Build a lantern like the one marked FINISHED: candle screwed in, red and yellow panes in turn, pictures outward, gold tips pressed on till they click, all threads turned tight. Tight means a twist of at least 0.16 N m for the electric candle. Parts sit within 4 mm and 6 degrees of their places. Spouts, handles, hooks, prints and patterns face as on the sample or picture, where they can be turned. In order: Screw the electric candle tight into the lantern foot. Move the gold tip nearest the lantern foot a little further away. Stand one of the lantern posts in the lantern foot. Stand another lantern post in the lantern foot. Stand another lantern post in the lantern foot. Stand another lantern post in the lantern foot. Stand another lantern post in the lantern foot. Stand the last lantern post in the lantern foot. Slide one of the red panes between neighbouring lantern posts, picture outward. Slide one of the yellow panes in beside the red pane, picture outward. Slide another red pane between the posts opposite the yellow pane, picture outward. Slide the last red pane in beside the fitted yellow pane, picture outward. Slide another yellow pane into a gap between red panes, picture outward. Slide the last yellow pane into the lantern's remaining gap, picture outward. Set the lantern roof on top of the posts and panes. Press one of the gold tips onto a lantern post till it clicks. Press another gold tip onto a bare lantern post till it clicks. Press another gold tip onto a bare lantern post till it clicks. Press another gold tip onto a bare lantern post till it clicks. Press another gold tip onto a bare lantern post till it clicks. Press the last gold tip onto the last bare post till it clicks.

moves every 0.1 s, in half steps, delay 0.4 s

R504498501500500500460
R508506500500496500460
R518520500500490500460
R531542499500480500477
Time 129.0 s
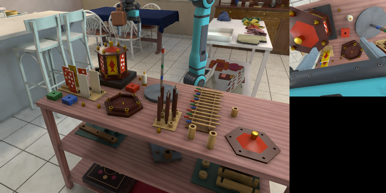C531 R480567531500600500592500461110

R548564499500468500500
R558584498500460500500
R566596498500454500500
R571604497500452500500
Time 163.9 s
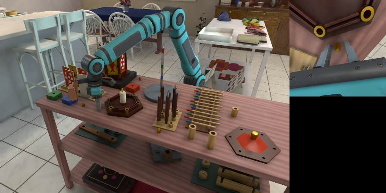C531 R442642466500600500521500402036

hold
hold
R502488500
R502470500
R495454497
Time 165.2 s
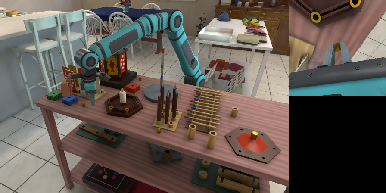C531 R436634462501600500521500402016

R502524500
R502518500
hold
hold
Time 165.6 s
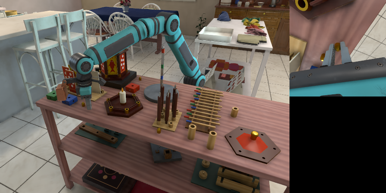C531 R432639459501600500521500402016

hold
R502498500500500500516
hold
hold
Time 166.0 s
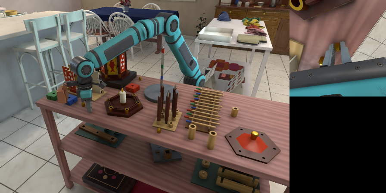C531 R432642459500600500521500402016

hold
R501492502
R501474502
R504452501
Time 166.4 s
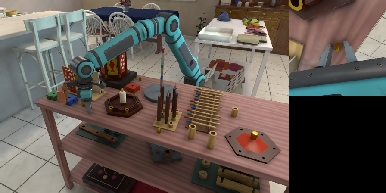C531 R432643459501600500521500402032

R512420501
R525398498500504500508
R552390496500510500500
R581398495500518500500
R607412491500524502500
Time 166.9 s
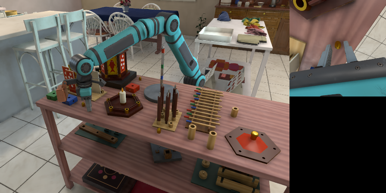C531 R432639459501600500521500402032

R624426491500526500500
R630438490500528500500
R634444489500528500500
R636446490500530500500
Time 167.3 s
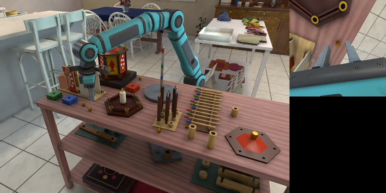C531 R440622459501600500515500401040

R636446490500530500500
R636446490500528500500
R634448491500528500500
R636448490500528500500
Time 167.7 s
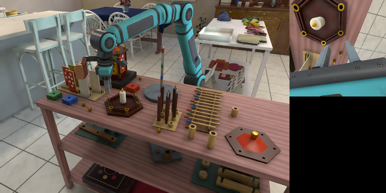C531 R461612457500600500499500400040

R636448492500530498500
R636446490500530498500
R634448491500528498500
R630452490500526500500
